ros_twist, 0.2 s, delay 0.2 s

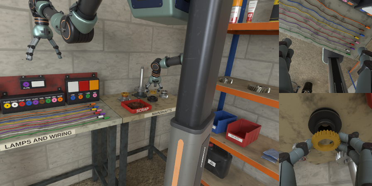R 355 -462 84, 24 -31 -92, 78 62 0, 48, tips 0 -33 145, 12 32 146, -12 33 146. L 607 186 339, 0 0 -100, 0 -100 0, 126, tips 0 75 145, 12 -74 147, -12 -74 147. Base. Camera -284 598 449, 56 -77 -30, -80 -60 6

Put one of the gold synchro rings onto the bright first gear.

right_twist: {linear: {x: 0.082, y: -0.027, z: 0.215}, angular: {x: 0.00, y: 0.01, z: 0.30}}
right_gripper: {position: 0.034}
right_thumb: {thumb_x: 0.000, thumb_y: 0.000, thumb_z: 0.000}
right_index: {index_x: 0.000, index_y: 0.000, index_z: 0.000}
right_middle: {middle_x: 0.000, middle_y: 0.000, middle_z: 0.000}
left_twist: {linear: {x: 0.000, y: 0.000, z: 0.000}, angular: {x: 0.00, y: 0.00, z: 0.00}}
left_gripper: {position: 0.126}
left_thumb: {thumb_x: 0.000, thumb_y: 0.000, thumb_z: 0.000}
left_index: {index_x: 0.000, index_y: 0.000, index_z: 0.000}
left_middle: {middle_x: 0.000, middle_y: 0.000, middle_z: 0.000}
cmd_vel: {linear: {x: 0.000, y: 0.000}, angular: {z: 0.00}}
